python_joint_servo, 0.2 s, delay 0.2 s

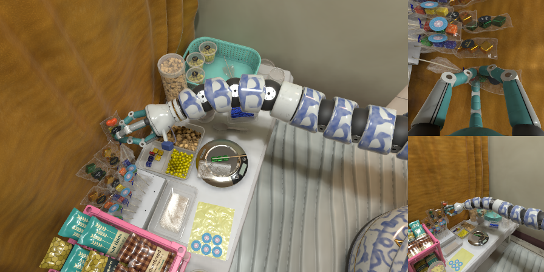R joints -26 23 3 7 64 -15 -28, 985 367 492, 47 84 -26, 63 -12 76, 14, tips 0 -7 146, 14 7 146, -20 11 146. Torso joints 15. Camera 570 471 1185, 32 -32 -89, -74 -67 -3
arm.servo_j([-0.458, 0.394, 0.057, 0.121, 1.124, -0.261, -0.483])
arm.gripper.move(0.014)
arm.move_thumb(0.000, -0.007, 0.146)
arm.move_index(0.014, 0.007, 0.146)
arm.move_middle(-0.020, 0.011, 0.146)
torso.move(0.015)

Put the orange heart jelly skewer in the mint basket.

arm.servo_j([-0.467, 0.395, 0.067, 0.129, 1.108, -0.268, -0.448])
arm.gripper.move(0.000)
arm.move_thumb(0.000, -0.004, 0.144)
arm.move_index(0.010, 0.006, 0.144)
arm.move_middle(-0.014, 0.006, 0.143)
